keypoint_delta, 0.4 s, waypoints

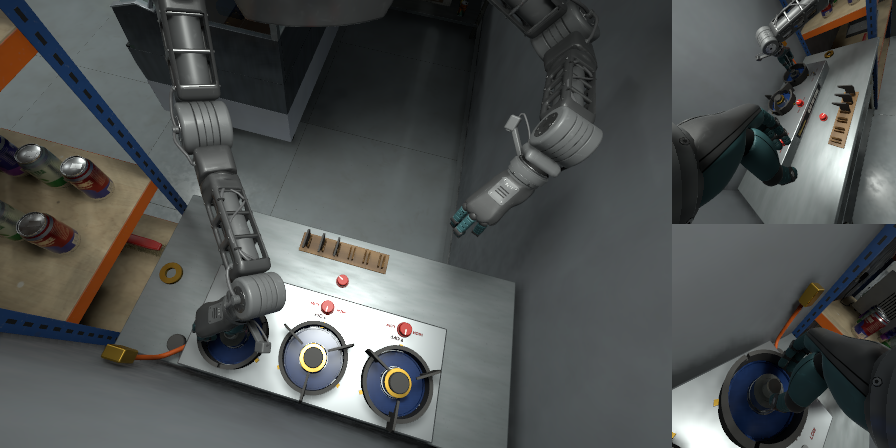R -206 761 84, 1 100 -3, -99 1 -15, 44, tips 15 17 124, 23 76 125, 6 76 125, -10 40 66. L 298 604 284, 8 100 -2, 81 -5 59, 36, tips 15 -22 124, 24 -72 126, 7 -72 126, -10 -40 66. Base. Camera 917, 4 91 41, 100 -4 0

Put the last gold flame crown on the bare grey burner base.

R500488500505500501496500500t500500500i500499500m500500500r500500500 L500500500497500497504500503t500501500i500500500m500500500r500500500 B500500500
